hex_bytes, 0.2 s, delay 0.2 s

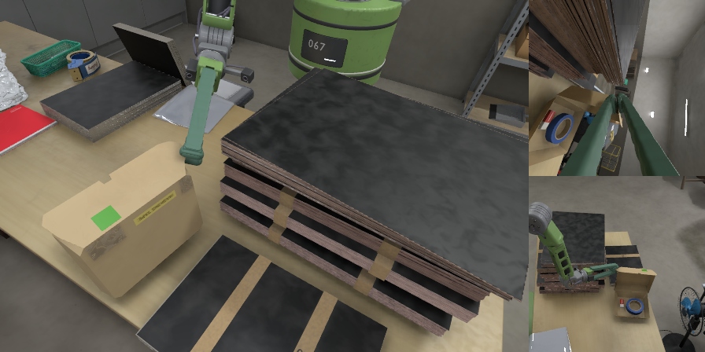R -118 395 454, -5 26 -96, 26 -93 -27, 1. Camera 641, 3 71 71, 100 -4 0

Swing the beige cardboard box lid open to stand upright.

83E7C57DF7BD7E07E1FFF
